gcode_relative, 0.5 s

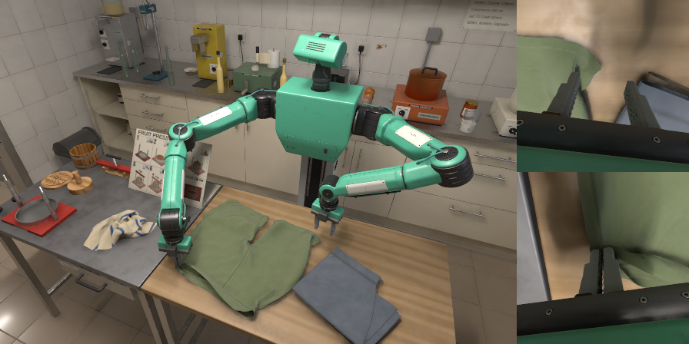R 732 -303 22, 5 1 -100, -29 96 -1, 3. L 398 158 79, 0 0 -100, 18 98 0, 54. Camera 1311 291 985, -74 -34 -58, -41 91 0

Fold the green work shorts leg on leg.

T1 G91 G1 X0.1 Y0.2 Z0.0 A0.0 B0.0 C0.0 S4.9
T2 G91 G1 X-4.9 Y2.1 Z-2.8 A-0.2 B-0.1 C0.3 S54.2
